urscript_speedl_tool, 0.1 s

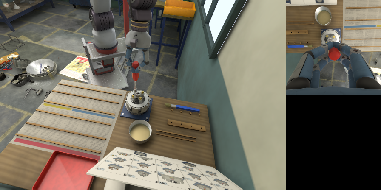R -8 372 452, -5 97 -24, -98 -1 18, 0, tips 20 -6 143, 18 5 145, -18 9 145, -18 -3 143. Camera 626, 4 77 64, 100 -5 0

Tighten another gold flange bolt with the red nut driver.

speedl(in_tool([0.000, 0.000, 0.000, 0.00, 0.00, 0.00]), a=5)
rq_move(217)
set_thumb([0.000, 0.000, 0.000])
set_index([0.000, 0.030, -0.001])
set_middle([0.000, 0.022, -0.005])
set_ring([0.000, -0.021, -0.004])
